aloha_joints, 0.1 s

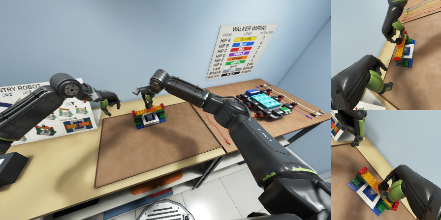R joints 78 13 -71 75 57 -69 30, 597 34 136, 0 2 -100, 86 51 0, 15, tips 15 26 124, 15 66 125, 7 45 62, -10 43 56, -22 42 51. L joints 72 52 -60 101 75 -70 12, 536 202 166, 1 -1 -100, -83 56 -1, 25, tips 15 -19 124, 15 -75 126, 6 -44 74, -10 -40 66, -21 -39 60. Torso joints 393. Base. Camera 105 -8 547, 72 -9 -68, -12 -99 0
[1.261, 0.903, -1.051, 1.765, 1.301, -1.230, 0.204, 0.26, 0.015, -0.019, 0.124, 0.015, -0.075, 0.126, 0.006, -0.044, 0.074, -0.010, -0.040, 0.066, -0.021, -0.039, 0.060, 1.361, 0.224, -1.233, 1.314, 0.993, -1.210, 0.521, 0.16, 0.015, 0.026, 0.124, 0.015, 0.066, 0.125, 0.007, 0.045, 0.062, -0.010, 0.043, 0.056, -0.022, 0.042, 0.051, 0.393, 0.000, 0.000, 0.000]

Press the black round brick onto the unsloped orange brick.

[1.261, 0.901, -1.051, 1.761, 1.302, -1.230, 0.202, 0.26, 0.015, -0.019, 0.124, 0.015, -0.075, 0.126, 0.006, -0.044, 0.074, -0.010, -0.040, 0.065, -0.021, -0.039, 0.059, 1.347, 0.224, -1.239, 1.306, 0.986, -1.198, 0.517, 0.00, 0.017, 0.048, 0.117, 0.018, 0.045, 0.118, 0.007, 0.045, 0.063, -0.010, 0.042, 0.057, -0.021, 0.042, 0.051, 0.393, 0.000, 0.000, 0.000]
